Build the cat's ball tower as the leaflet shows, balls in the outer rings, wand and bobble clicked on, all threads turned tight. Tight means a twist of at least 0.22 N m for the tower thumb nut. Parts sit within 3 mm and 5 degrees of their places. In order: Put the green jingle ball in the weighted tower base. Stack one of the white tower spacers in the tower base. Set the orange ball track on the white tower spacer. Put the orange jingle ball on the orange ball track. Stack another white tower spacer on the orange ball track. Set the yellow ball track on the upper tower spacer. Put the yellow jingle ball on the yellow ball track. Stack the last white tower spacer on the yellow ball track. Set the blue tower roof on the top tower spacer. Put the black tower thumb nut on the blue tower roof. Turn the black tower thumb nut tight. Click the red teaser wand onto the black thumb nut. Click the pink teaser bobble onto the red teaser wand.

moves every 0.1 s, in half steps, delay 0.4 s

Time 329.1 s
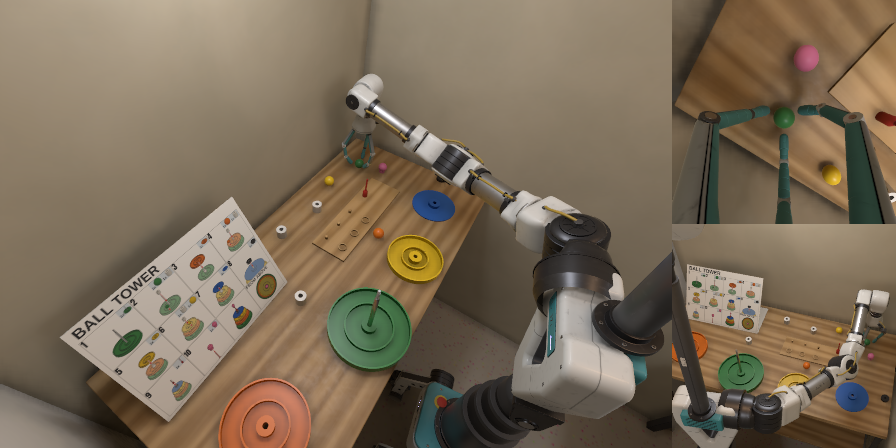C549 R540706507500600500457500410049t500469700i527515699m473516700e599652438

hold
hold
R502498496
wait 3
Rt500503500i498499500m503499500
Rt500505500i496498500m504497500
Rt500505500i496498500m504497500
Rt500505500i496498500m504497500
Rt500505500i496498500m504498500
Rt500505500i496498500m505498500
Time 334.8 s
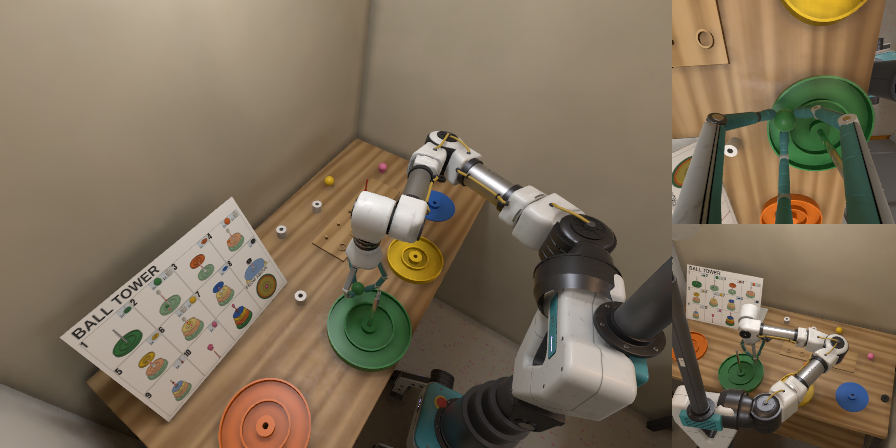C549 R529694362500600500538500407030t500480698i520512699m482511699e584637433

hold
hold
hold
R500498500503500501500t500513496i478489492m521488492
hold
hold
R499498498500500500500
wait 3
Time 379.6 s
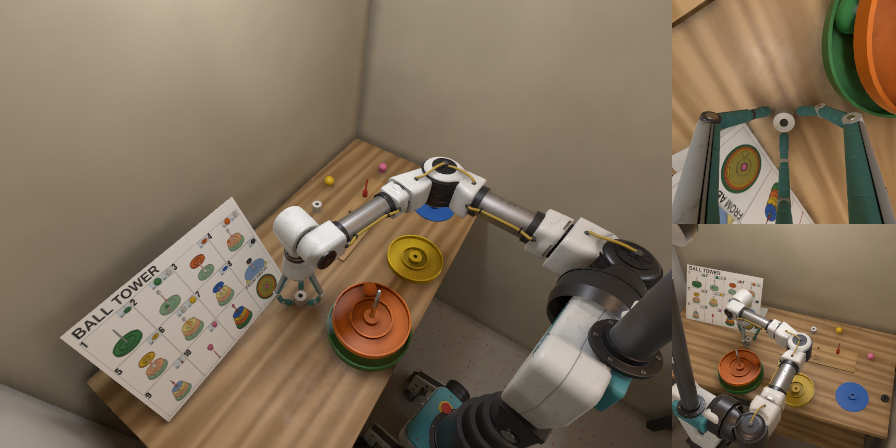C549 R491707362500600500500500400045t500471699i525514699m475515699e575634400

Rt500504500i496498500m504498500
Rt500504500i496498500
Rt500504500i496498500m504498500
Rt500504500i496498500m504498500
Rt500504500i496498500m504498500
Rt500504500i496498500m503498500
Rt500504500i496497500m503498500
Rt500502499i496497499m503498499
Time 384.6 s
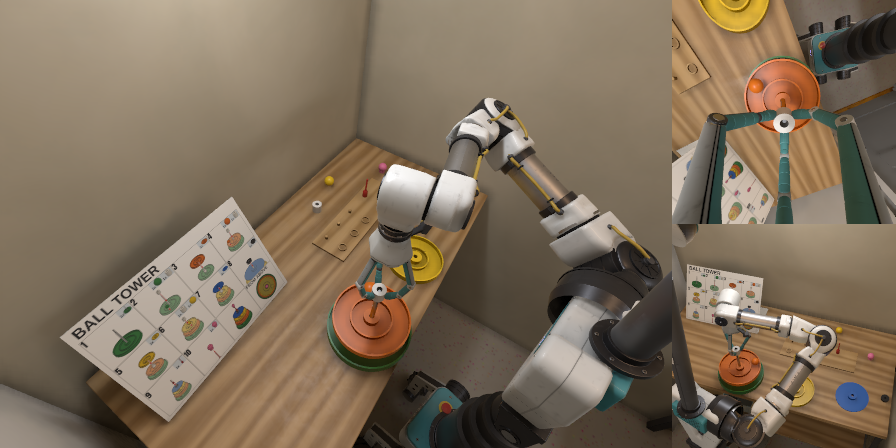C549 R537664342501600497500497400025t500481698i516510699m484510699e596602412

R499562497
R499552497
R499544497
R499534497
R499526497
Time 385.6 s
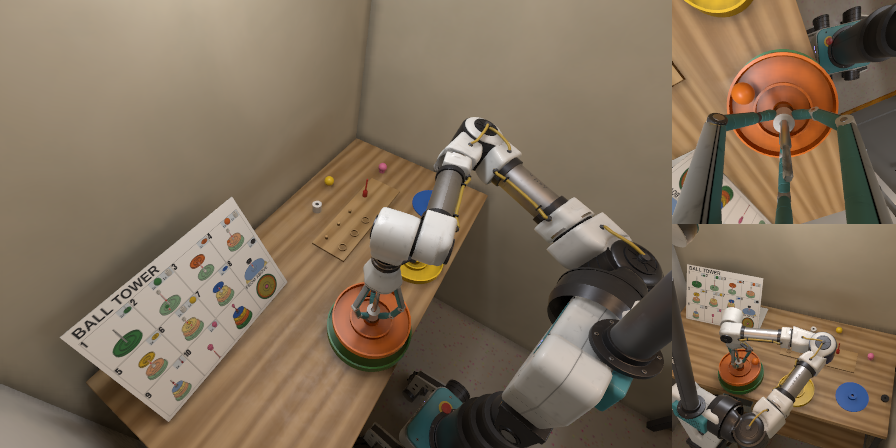C549 R537687342501600497500497400025t500481698i516510699m484510699e594616414

Rt500508498i488492496m513494496
R499496497t500500501i500500501m500500501
Rt500499500i501501500m499500500
Rt500499500m499500500
R499494497t500498499i501501499m499501499
R499488497t500498499i502501499m498501499
R500472500t500491500i508504500m492505500
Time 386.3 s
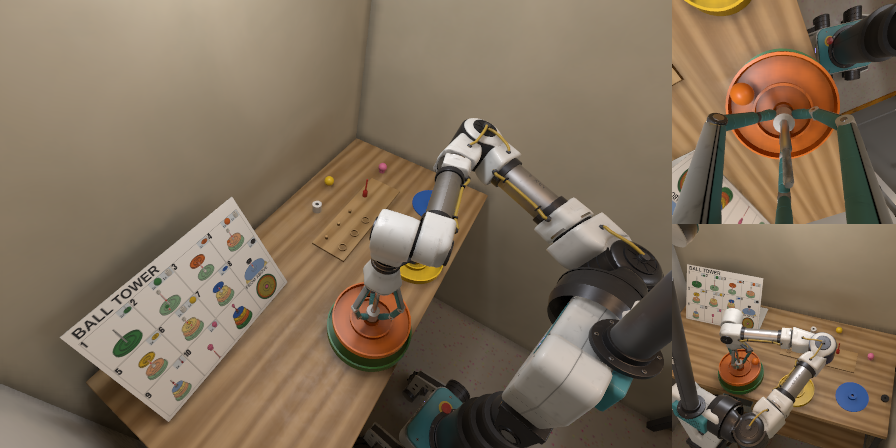C549 R537688342501600497500497400027t500480699i517510699m483510699e594616415

R502456504t500486501i513507500m487507500
R505442525t500482502i516508501m484509501
R509440550t500482501i516509501m484509501
R512458584t500482500i515509500m485509500
R519482610502500501500i512507500m488506500
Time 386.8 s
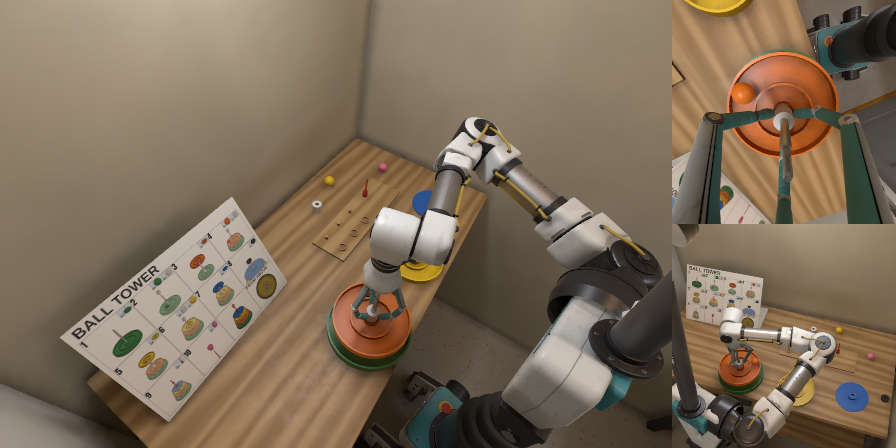C549 R537686342501600497500497400036t500475698i521513699m479513699e594615414

R525506625t500494500e597520550
R534520630e603524547
R546528627503500499500
R558530620
R576532608
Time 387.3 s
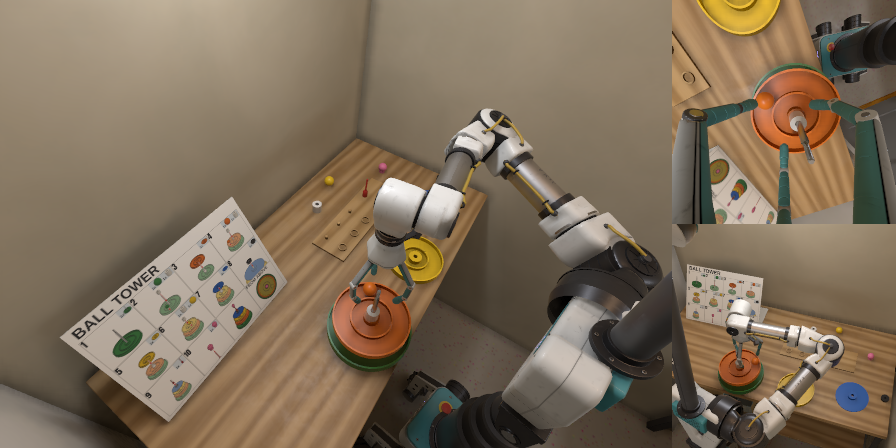C549 R538677353500600497500497400092t500446699i545526700m455526700e603612419

R591532597503500499500
R606532583
R611530572503500499500
R607534560503500499500e639522506
R598538548503500499500e625522499
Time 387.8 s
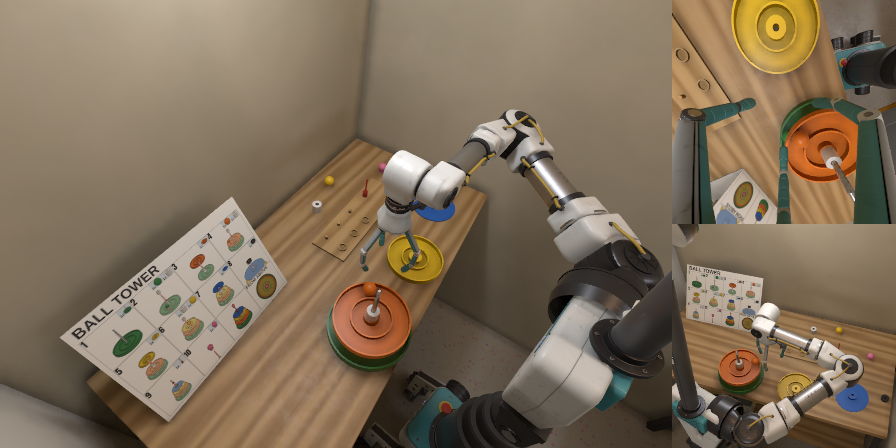C549 R548682379500600498500498400098t500445700i548528700m452527700e625618428

R580544539
R561546528503500499500
R541546519
R523540509
R510528502
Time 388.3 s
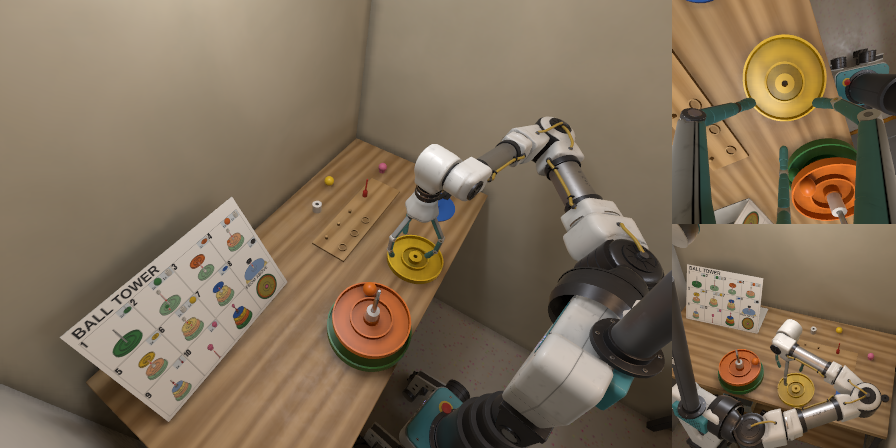C549 R568689394500600499500499400098t500445700i548528700m452527700e652623431

hold
hold
hold
hold
hold
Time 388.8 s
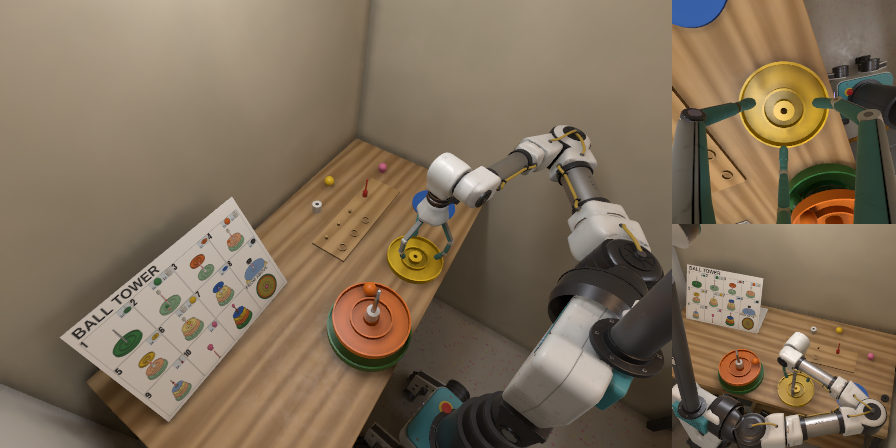C549 R577698398500600500500500400098t500445700i548528700m452527700e662628430

hold
R499516497
R501534498
R501546498
R501546498
R499540497
R499530497
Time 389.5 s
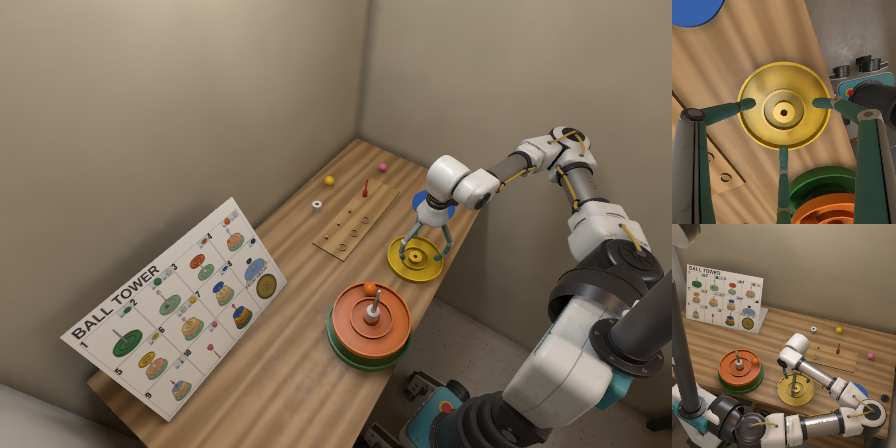C549 R577700398500600500500500400098t500445700i548528700m452527700e662629430

R499520497
hold
hold
hold
hold
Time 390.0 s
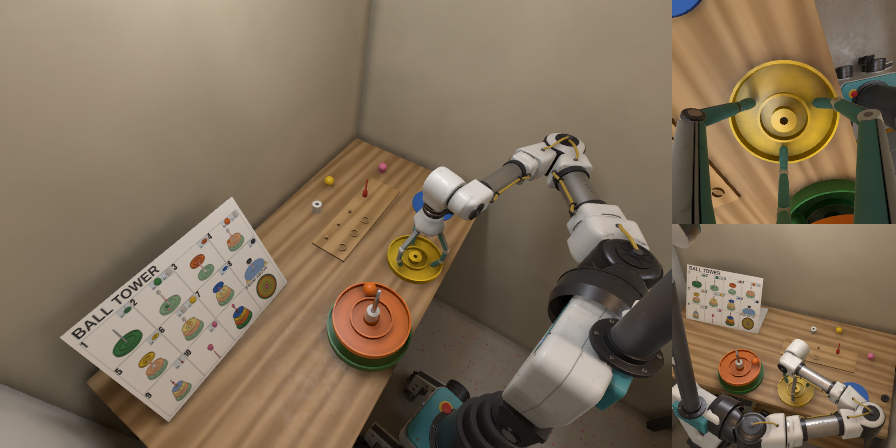C549 R577709398500600500500500400098t500445700i548528700m452527700e663634430

Rt500505500i496498500m504498500
hold
Rt500505500i496498500m504498500
Rt500505500i496497500m504498500
Rt500505500i496497500m504498500
Rt500505500i496497500m504498500
Rt500500499i496498500m504498500
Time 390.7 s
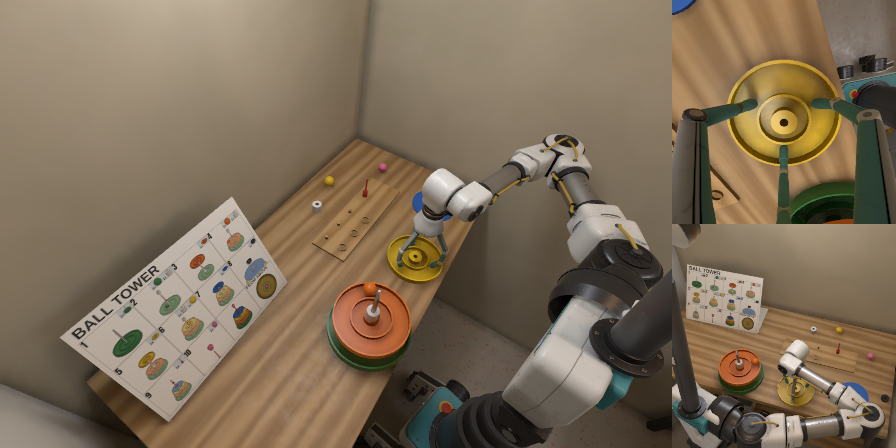C549 R577709398500600500500500400093t500448700i546527700m454526700e663635430

Ri496498500m504498500
Rt500505499i495497499m505497499
Rt500515498i483491497m517491497
Rt500523497i473485494m527485494
Rt500524496i470483493m530483493
R499486497i471482493m529482493
R499466497
R498440496
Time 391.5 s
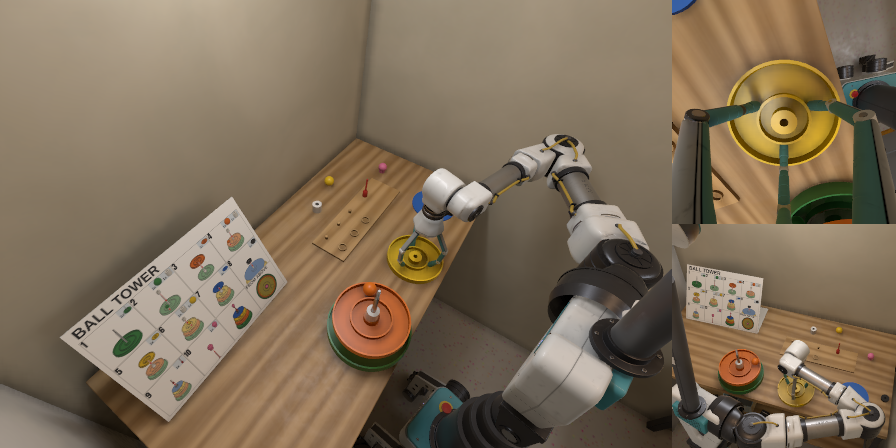C549 R577710398500600500500500400078t500455699i540523699m460523699e663635430

R499416494e503456499
R494392491e496444499
R492374487e493438500
R486364478e481432499
R480362466e467430499
R470366452e451426497
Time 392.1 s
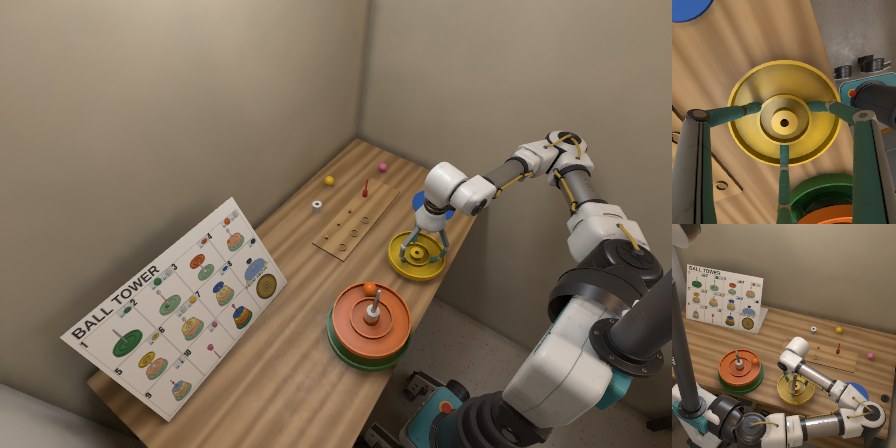C549 R577704398500600500500500400077t500456699i539523699m461523699e663631430

R458376437498500499500e433426495
R445392421
R434412406
R426426395
R425436390
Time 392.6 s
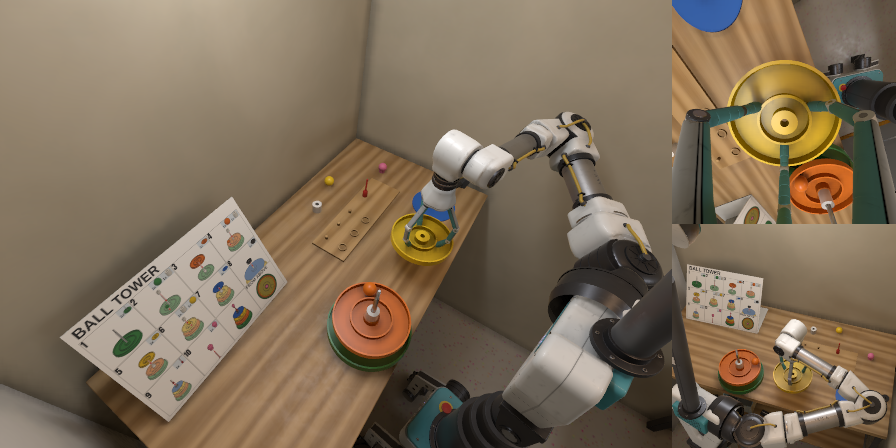C549 R574677394499600500500500400077t500456699i539523699m461523699e657617430

R424438389e384438463
R424440389e390442458
R422440388e390440448
R424444389499500502500e395448444
R426452393e400454440
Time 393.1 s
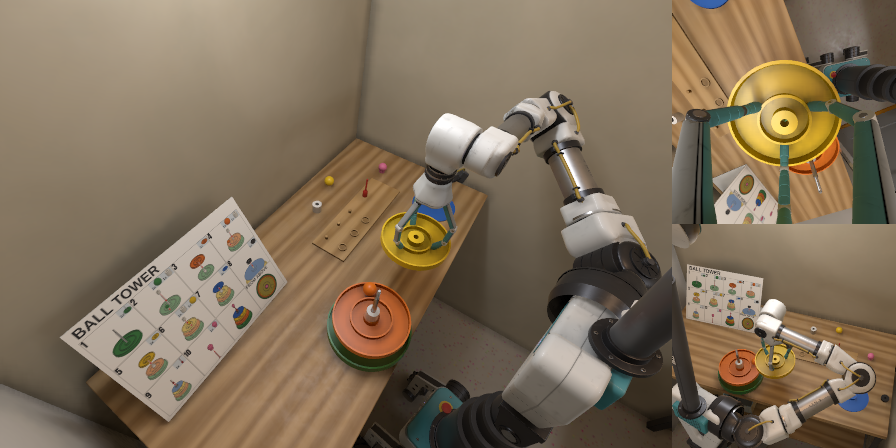C549 R561660377500600500500500400077t500456699i539523699m461523699e635604427

R430468398e409464442
R439492412
R455520432
R470538455
R484544474
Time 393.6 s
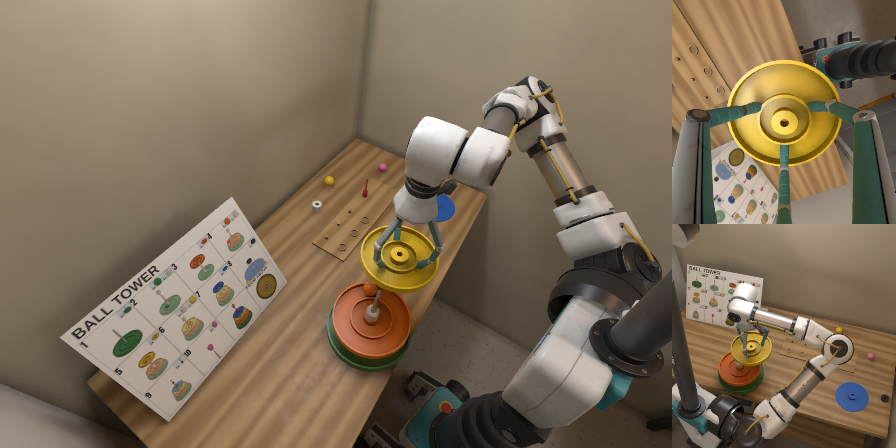C549 R546649356500600500500500400077t500456699i539523699m461523699e612591416

R493536485
R497522493499500502500
hold
hold
Ri470483493m529483493
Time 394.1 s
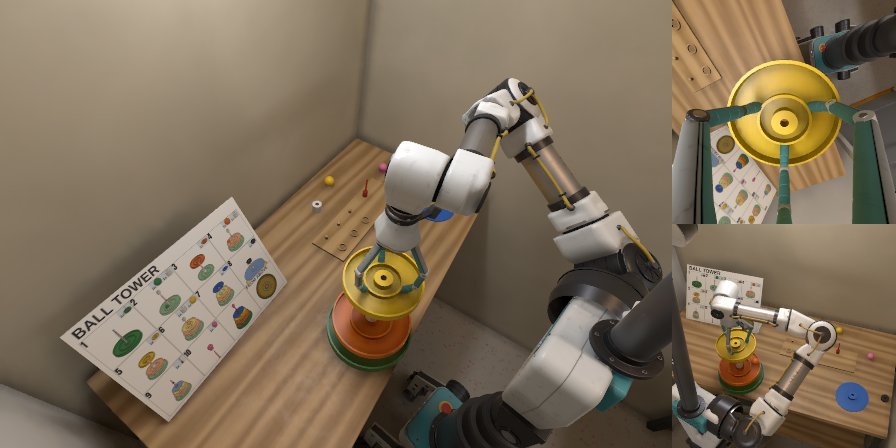C549 R537652343500600499500499400077t500456699i539523699m461523699e600590409

hold
hold
hold
R499502497501500498500
R499508497504500498500
R499514497
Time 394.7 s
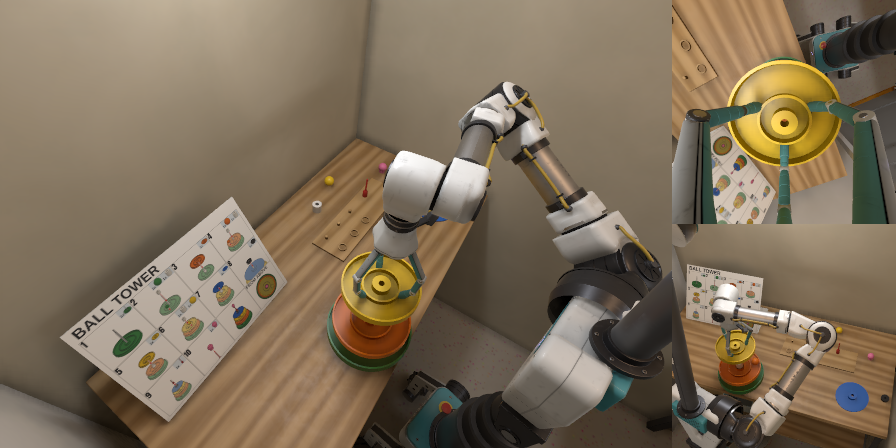C549 R537655342499600499500499400077t500456699i539524699m461524699e599592410

R499518497
R501524496
R501532496
R501546496
R499558497e495528511
R499566497e496532512
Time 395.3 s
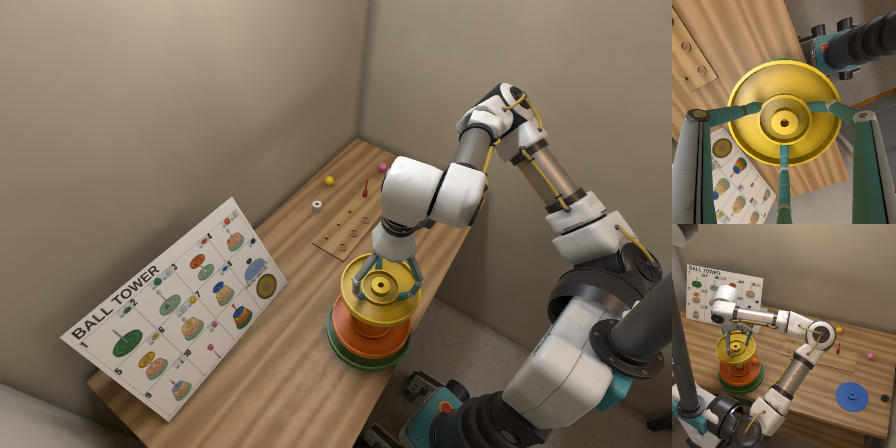C549 R537658342500600500500500400077t500456699i539524699m461524699e598592409

R499568497e496532512
R501564496
R501560496
R499550497
R501542496
